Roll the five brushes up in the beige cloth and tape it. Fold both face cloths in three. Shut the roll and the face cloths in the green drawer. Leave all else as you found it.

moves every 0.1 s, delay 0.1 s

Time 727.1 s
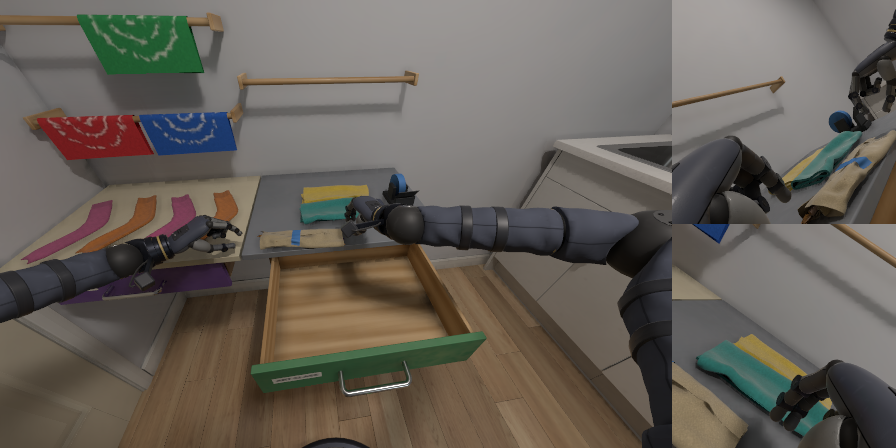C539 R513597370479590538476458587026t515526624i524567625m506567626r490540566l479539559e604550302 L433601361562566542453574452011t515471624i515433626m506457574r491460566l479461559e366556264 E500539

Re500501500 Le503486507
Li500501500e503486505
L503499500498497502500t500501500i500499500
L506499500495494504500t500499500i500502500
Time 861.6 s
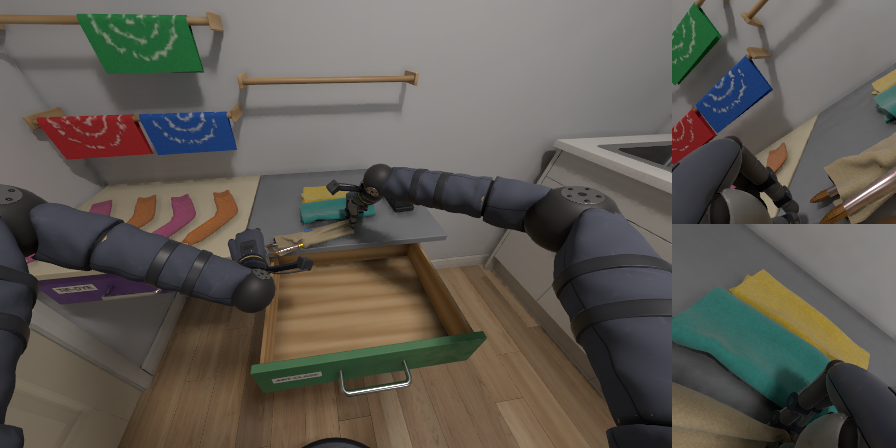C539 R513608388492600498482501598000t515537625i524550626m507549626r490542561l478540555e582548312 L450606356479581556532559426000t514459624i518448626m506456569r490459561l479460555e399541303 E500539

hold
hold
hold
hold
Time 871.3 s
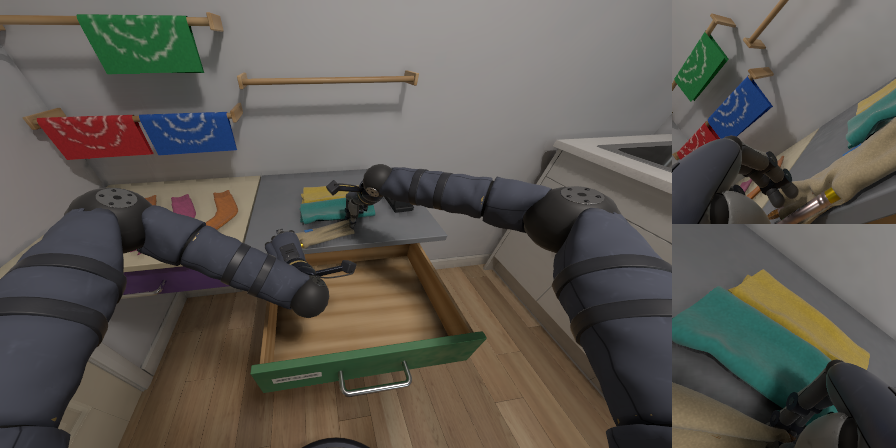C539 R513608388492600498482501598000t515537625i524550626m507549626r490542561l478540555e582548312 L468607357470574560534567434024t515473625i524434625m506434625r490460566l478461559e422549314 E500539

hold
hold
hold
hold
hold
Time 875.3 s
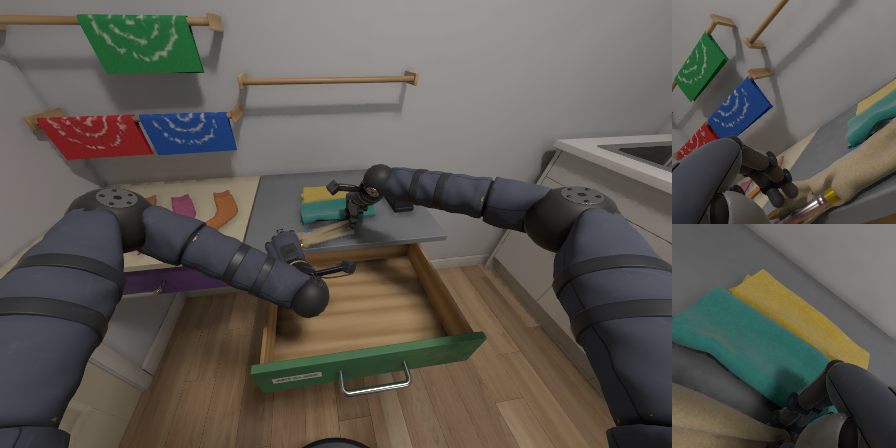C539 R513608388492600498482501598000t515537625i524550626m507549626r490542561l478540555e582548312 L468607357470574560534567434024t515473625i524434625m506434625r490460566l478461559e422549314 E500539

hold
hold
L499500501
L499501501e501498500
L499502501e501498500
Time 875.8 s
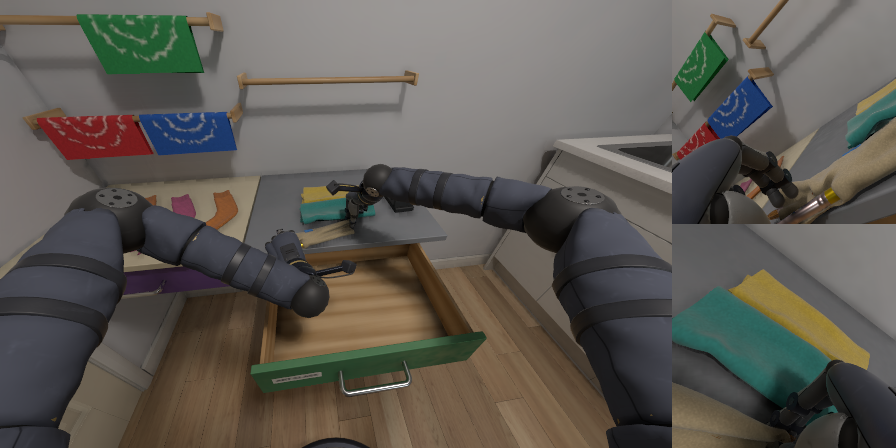C539 R513608388492600498482501598000t515537625i524550626m507549626r490542561l478540555e582548312 L468607358470574560534567434024t515473625i524434625m506434625r490460566l478461559e422549314 E500539

L499503502500501500500e502498500
L499503503e500499500
L499503502500501500500e500501500
L499504501e499502500
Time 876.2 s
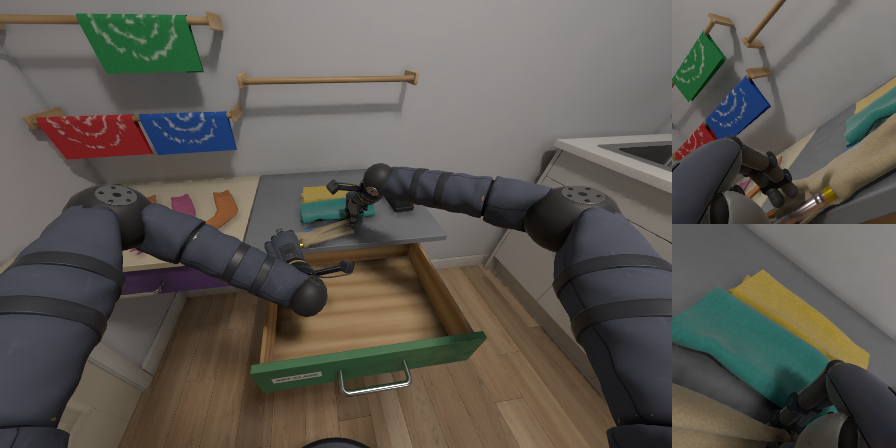C539 R513608388492600498482500598000t515537625i524550626m507549626r490542561l478540555e582548312 L468609359471574560533567433024t515473625i524434625m506434625r490460566l478461559e422548314 E500539

L499502501e500501500
Le500500500
hold
hold
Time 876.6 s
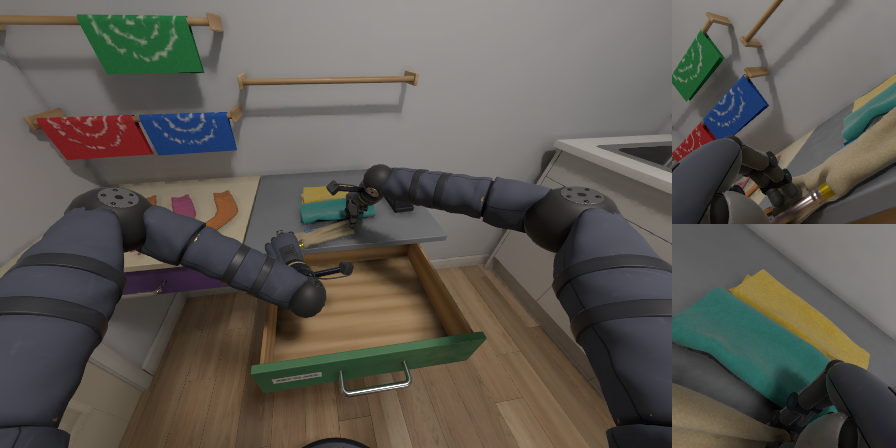C539 R513608388492600498482500598000t515537625i524550626m507549626r490542561l478540555e582548312 L467610359471574560533567433024t515473625i524434625m506434625r490460566l478461559e422549314 E500539

Lt500494500i500505500m500505500
hold
Lt500494500i500506500m500505500
Lt500495500i500506500m500505500
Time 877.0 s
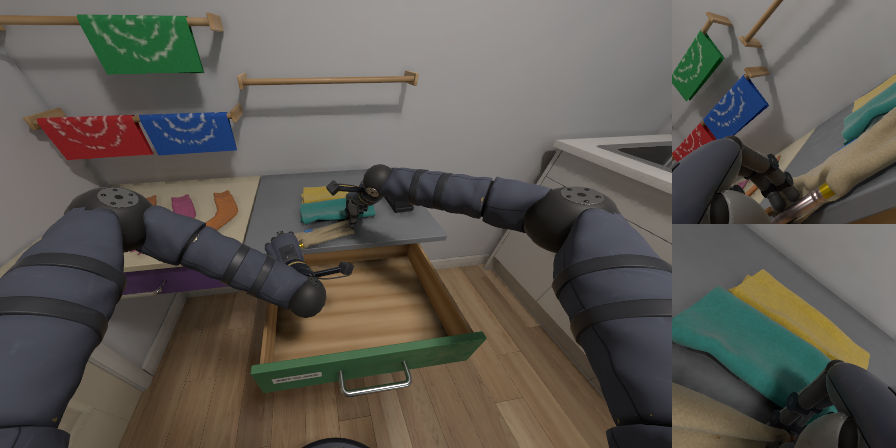C539 R513608388492600498482501598000t515537625i524550626m507549626r490542561l478540555e582548312 L467610359471574560533567433013t515467625i524439626m506438625r490460566l478461559e422549314 E500539

Lt500495500i500506500m500505500
Lt500495500i500506500m500505500
Lt500493499i500501499
Lt500495499i499504499m500502499
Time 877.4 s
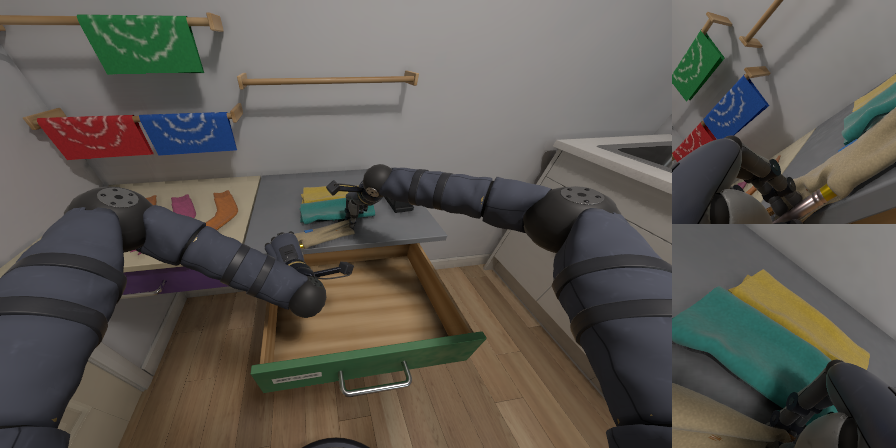C539 R513608388492600498482500598000t515537625i524550626m507549626r490542561l478540555e582548312 L467610359471574560533567433008t515466626i524443626m507443626r490460566l478461559e422549314 E500539

Lt500490497i499507498m500504498r500500499
Lt501485495i498509498m499507497r500500497l501500497
Lt501482494i498510497m499508497
Lr500500497
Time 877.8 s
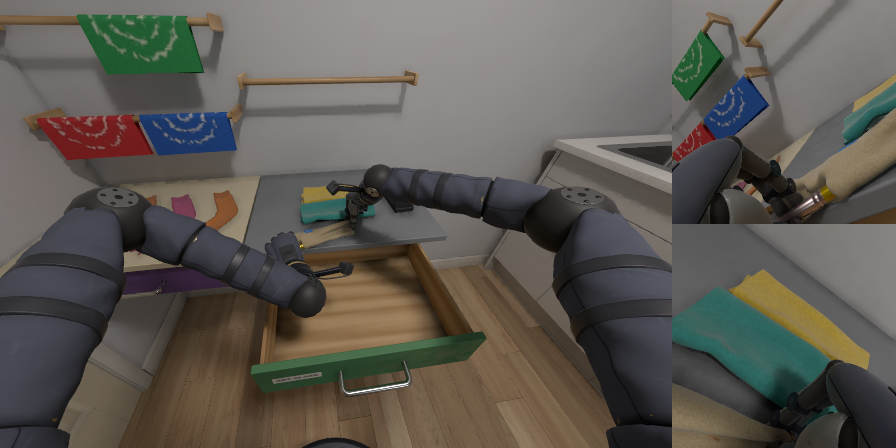C539 R513608388492600498482500598000t515537625i524550626m507549626r490542561l478540555e582548312 L467610359471574560533567433006t515465625i524444626m506444625r490460564l479461557e422549314 E500539

Lr500500497l501500498
Ll501500498
Lr500500497l500500498
Ll500500498
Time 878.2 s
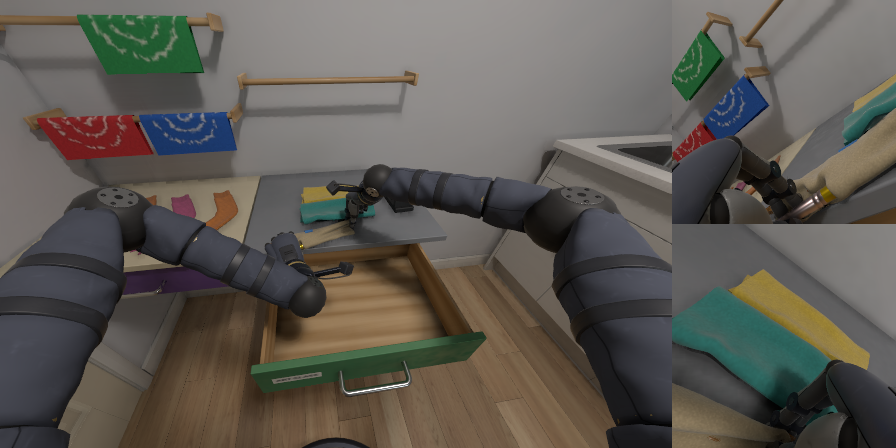C539 R513608388492600498482500598000t515537625i524550626m507549626r490542561l478540555e582548312 L467610359471574560533567433005t515465625i524444626m506444626r490460561l479461555e422549314 E500539

Lr500499497l500500498
hold
Lr500499498l500499498
hold
hold
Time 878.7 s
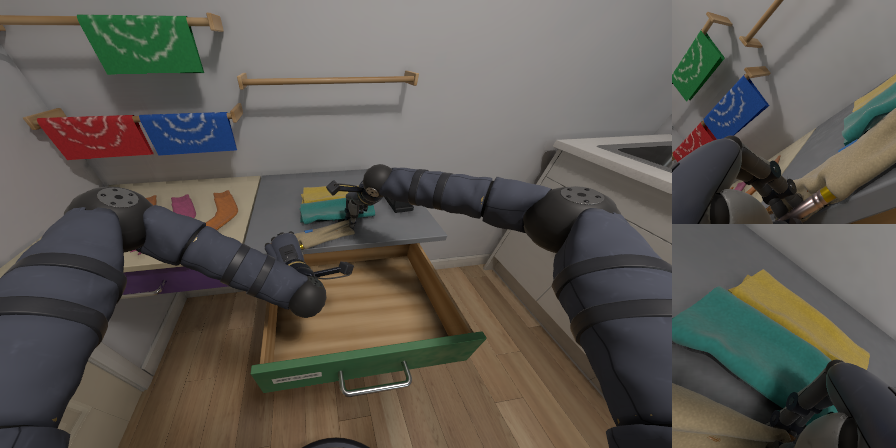C539 R513608388492600498482500598000t515537625i524550626m507549626r490542561l478540555e582548312 L467610359471574560533567433005t515465625i524444626m506444626r490459557l479460552e422549314 E500539

Lr499499499l500499499
hold
hold
Lr500498499l500499500
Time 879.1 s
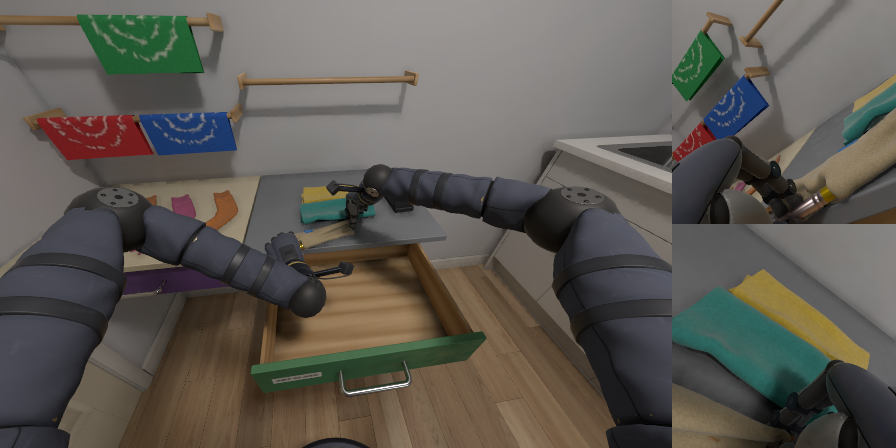C539 R513608388492600498482500598000t515537625i524550626m507549626r490542561l478540555e582548312 L467610359471574560533567433005t515465625i524444626m506444626r490458556l478459551e422549314 E500539

hold
hold
hold
hold
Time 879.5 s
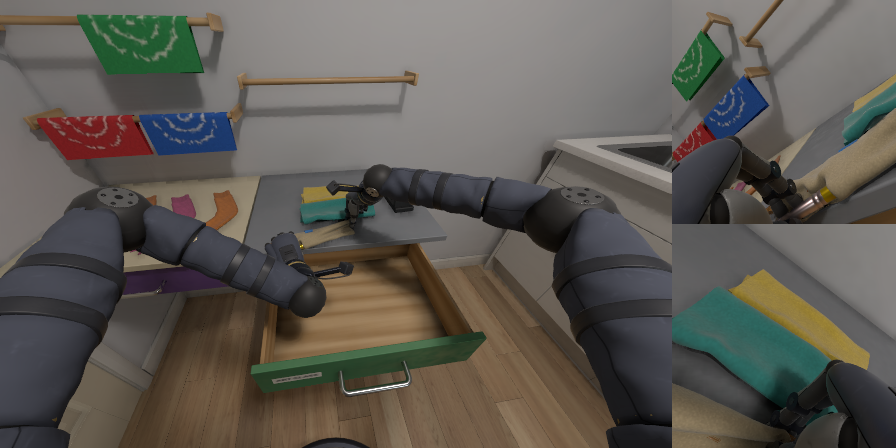C539 R513608388492600498482500598000t515537625i524550626m507549626r490542561l478540555e582548312 L467610359471574560533567433005t515465625i524444626m506444626r490457556l478458551e422549314 E500539

hold
hold
hold
hold
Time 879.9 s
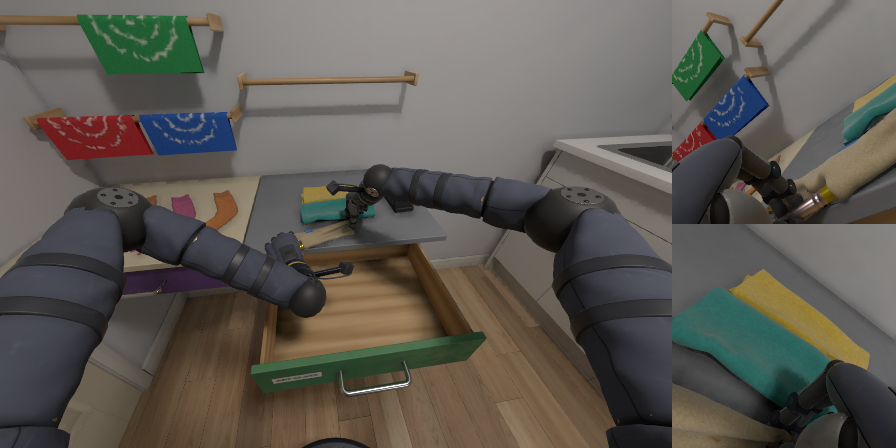C539 R513608388492600498482500598000t515537625i524550626m507549626r490542561l478540555e582548312 L467610359471574560533567433005t515465625i524444626m506444626r490457556l478458551e422549314 E500539

hold
hold
hold
hold
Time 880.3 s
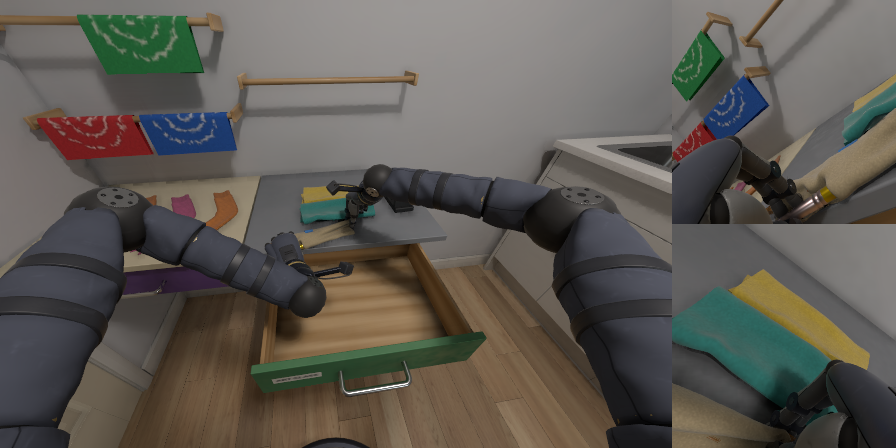C539 R513608388492600498482500598000t515537625i524550626m507549626r490542561l478540555e582548312 L467610359471574560533567433005t515465625i524444626m506444626r490457556l478458551e422549314 E500539

hold
hold
hold
hold
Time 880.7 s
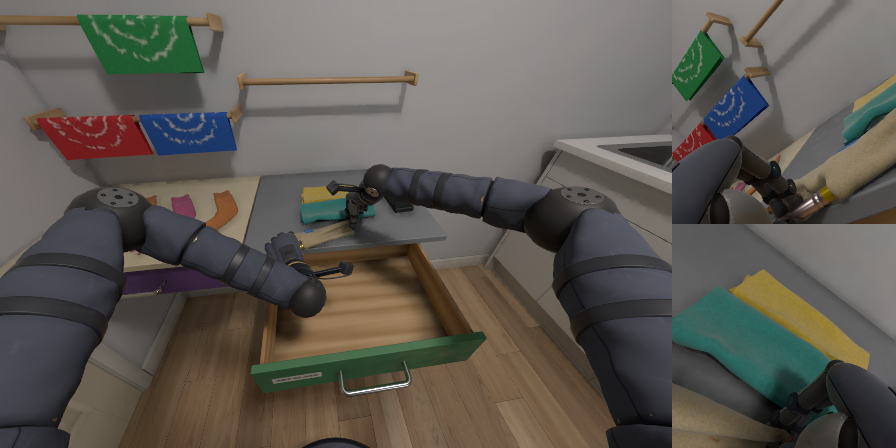C539 R513608388492600498482500598000t515537625i524550626m507549626r490542561l478540555e582548312 L467610359471574560533567433005t515465625i524444626m506444626r490457556l478458551e422549314 E500539

hold
hold
hold
hold
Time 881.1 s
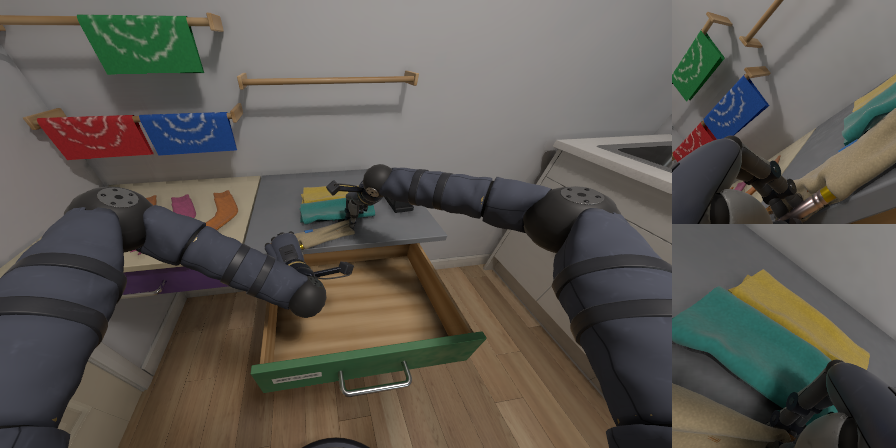C539 R513608388492600498482500598000t515537625i524550626m507549626r490542561l478540555e582548312 L467610359471574560533567433005t515464625i524444626m506444626r490457556l478458551e422549314 E500539

hold
hold
hold
hold
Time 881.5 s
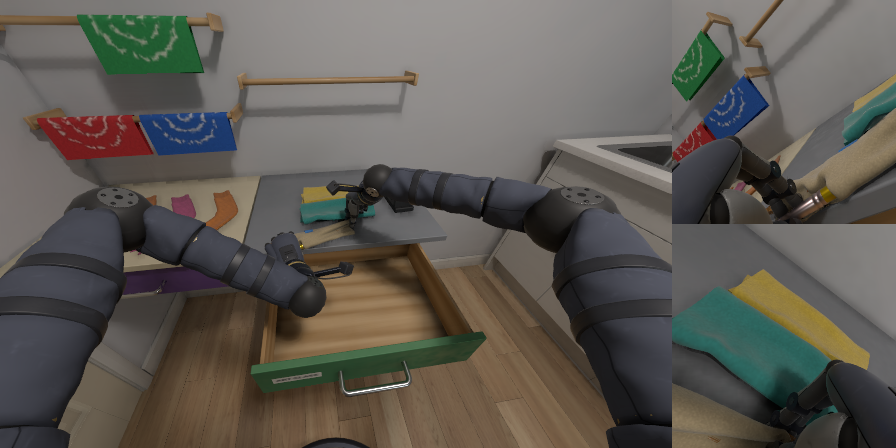C539 R513608388492600498482500598000t515537625i524550626m507549626r490542561l478540555e582548312 L467610359471574560533567433005t515464625i524444626m506444626r490457556l478458551e422549314 E500539

hold
hold
hold
hold
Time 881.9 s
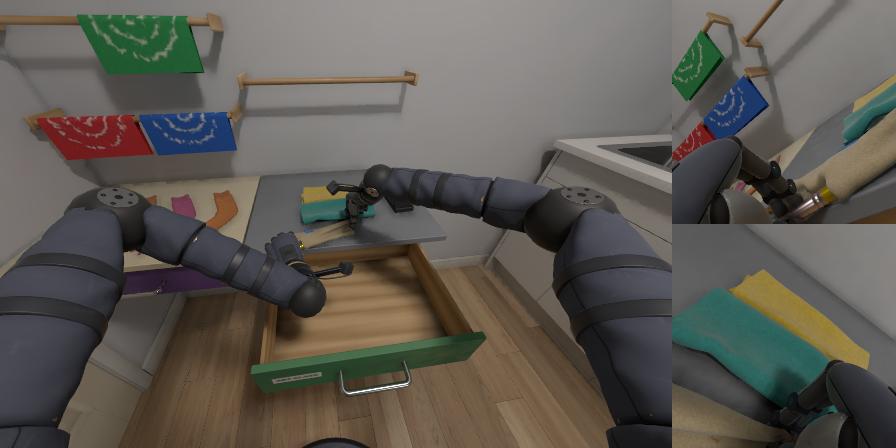C539 R513608388492600498482500598000t515537625i524550626m507549626r490542561l478540555e582548312 L467610359471574560533567433005t515464625i524444626m506444626r490457556l478458551e422549314 E500539

hold
hold
hold
R501500500 L499500500
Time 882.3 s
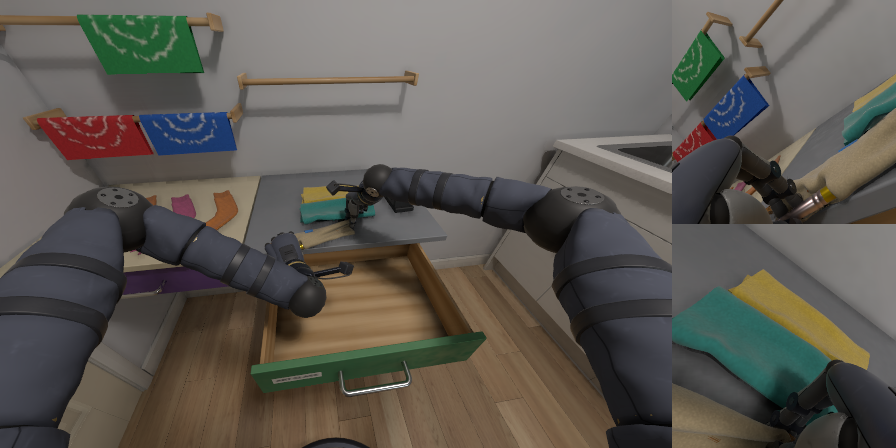C539 R513608388492600498482500598000t515537625i524550626m507549626r490542561l478540555e582548312 L467610359471574560533567433005t515464625i524444626m506444626r490457556l478458551e422549314 E500539

L499499500500501501500
R501500500 L498499499
R502500500 L496498499499501501500
R502500500 L495498499499501502500
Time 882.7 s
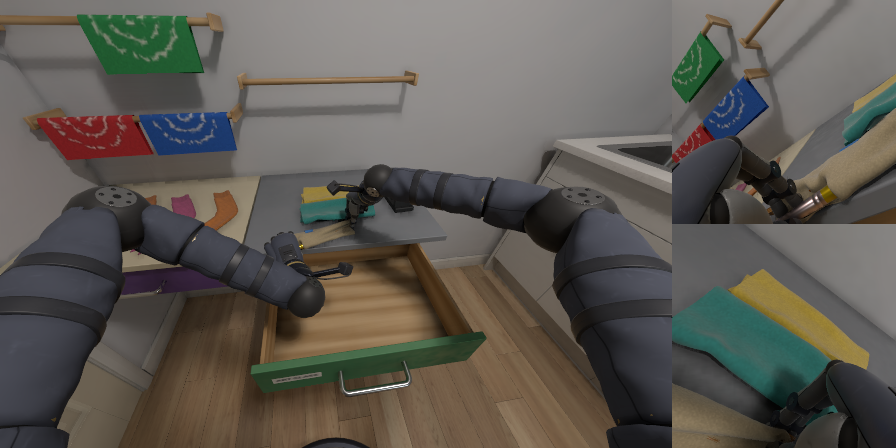C539 R513608388492600498482500598000t515537625i524550626m507549626r490542561l478540555e582548312 L467609359471574560532567433005t515464625i524444626m506444626r490457556l478458551e421548314 E500539

R502500500 L495498498
R503500500 L495498498499501502500
R504500500 L495498498499501502500
R504500500 L495498498499501502500
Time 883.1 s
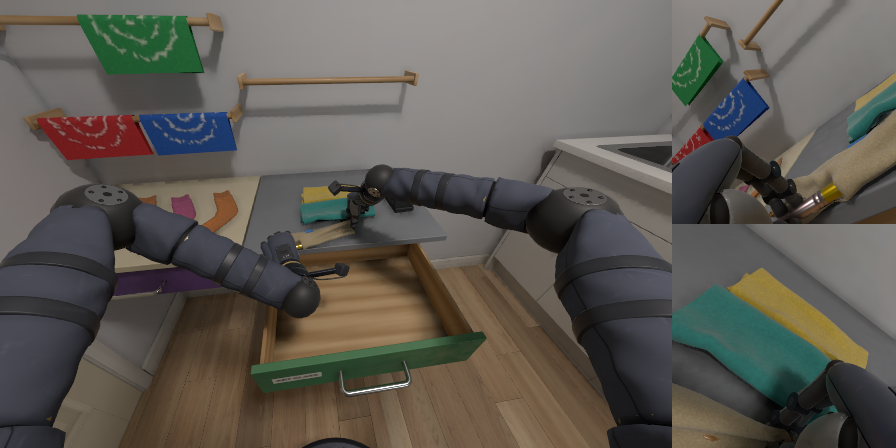C539 R514608388492600498482501598000t515536625i524550626m507549626r490542561l478540555e583548312 L465608358469574560529567431005t515464625i524444626m506444626r490457556l478458551e419546313 E500539

R504500501501501500500 L494498499499501502500
R505499501t500509497i499495498m499496498 L493497500499502501500
R506499500t500510497r500500499 L492497500499503501500
R506499500t500510497m499496498l501500499 L492498500498503501500
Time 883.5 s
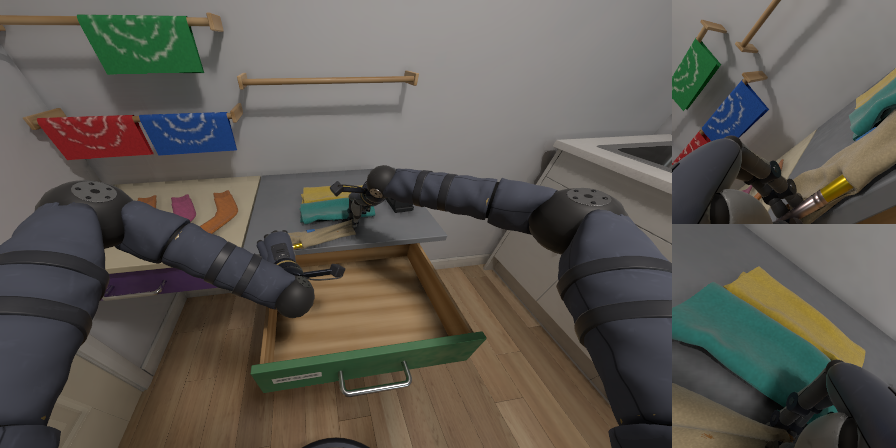C539 R515608388492600499482500598000t516537625i525550626m507548625r490542561l478540555e584548311 L462607358470574559525567430005t515464625i524444626m506444626r490457556l478458551e416544311 E500539

R505500501t500510497i498495498r499500498 L492498500498503501500
R505500501500501500500r499501498l500501498 L492497500498503501500
R505500500 L492497500499503501500
R504500499 L494497500499503501500
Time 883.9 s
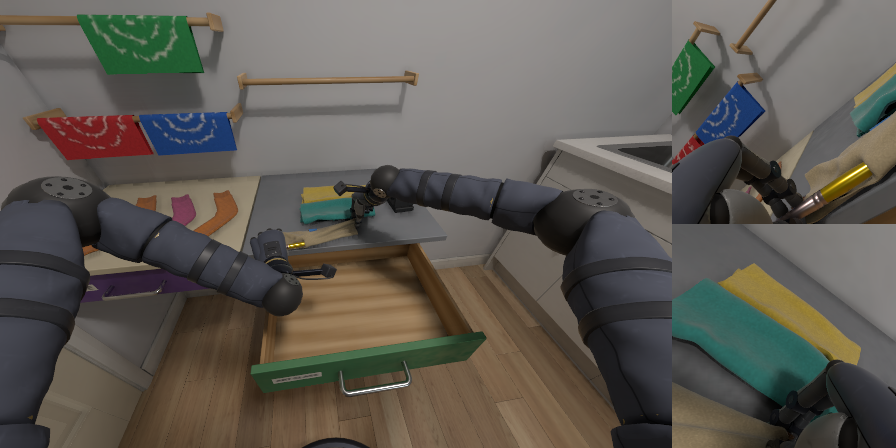C539 R518608388492600499483500599000t515539625i524550625m506547625r490542558l478541553e586548311 L459607358471576559521565427005t515464625i524444626m506444626r490457556l478458551e411542309 E500539

R503500500r500500499 L494498500499502501500
R502500500 L496499500499502501500
R502500500 L497499500
hold
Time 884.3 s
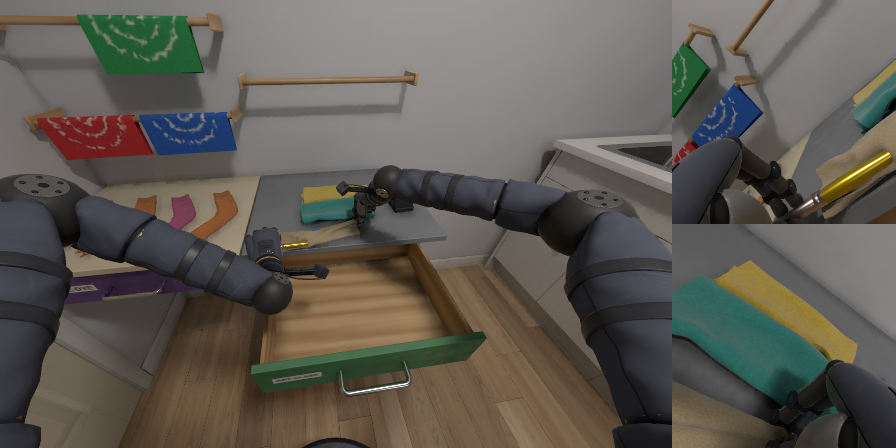C539 R519608388492600499483500599000t515539625i524550625m506547625r490542558l478541552e587548311 L457606358472576559518564425005t515464625i524444626m506444626r490457556l478458551e408540308 E500539

hold
hold
hold
hold
